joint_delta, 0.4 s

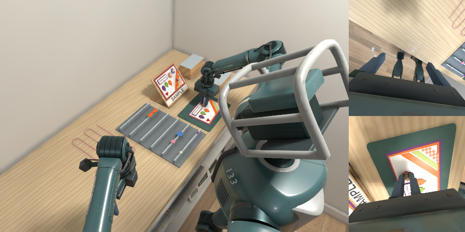R joints 25 103 -58 97 -79 58 -80, 286 -577 18, -1 1 -100, -96 28 1, 15. L joints 101 35 -83 109 -77 100 -104, 402 110 229, 0 0 -100, 0 -100 0, 110. Torso joints 421. Base. Camera 173 421 920, 18 -68 -71, -96 -29 2

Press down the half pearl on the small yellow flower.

R504485526480495531498500 B500500500
